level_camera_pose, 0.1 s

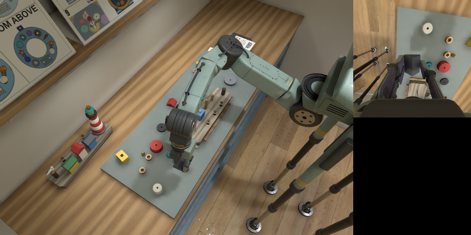R 9 828 388, 0 100 0, -90 0 44, 37. Base. Camera 977, 0 82 57, 100 1 0
R502707347500600500410500544037 B500500500

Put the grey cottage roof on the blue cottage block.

R505697356500600500411500546025
